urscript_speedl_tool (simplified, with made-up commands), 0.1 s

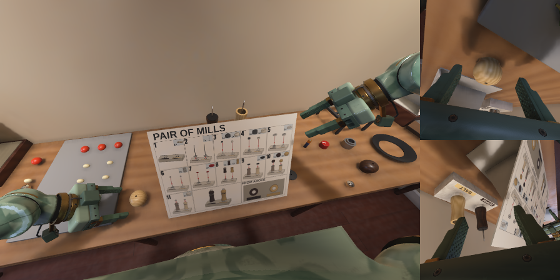R 289 305 313, -60 79 12, -20 0 -98, 69. L -287 490 145, 51 79 33, -53 -1 85, 81. Base. Head -9 51. Camera 545, 0 77 63, 100 0 0

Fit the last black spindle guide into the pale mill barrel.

right: speedl(in_tool([0.194, 0.053, 0.111, 0.00, 0.00, 0.00]), a=5)
right: rq_move(95)
left: speedl(in_tool([0.000, 0.000, 0.000, 0.00, 0.00, 0.00]), a=5)
left: rq_move(68)
set_base([0.000, 0.000, 0.00])
set_head([0.00, 0.00])
